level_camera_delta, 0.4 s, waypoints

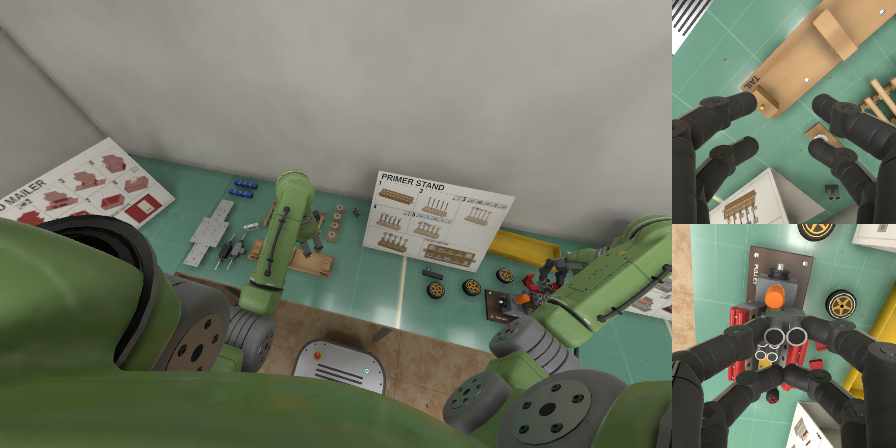R 574 632 197, -1 100 0, 5 0 100, 19, tips 18 -16 147, 18 19 147, -18 5 143, -18 -7 143. L -89 664 337, 0 100 0, -50 0 86, 37, tips 18 26 146, 18 -27 147, -18 -27 147, -18 27 146. Base. Camera 855, 0 85 52, 100 0 0

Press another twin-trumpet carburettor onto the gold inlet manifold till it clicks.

R561519477500522499485t500513495i500481492m500493497r500507497 L500500500t500500500i500500500m500500500r500499500 B500500500
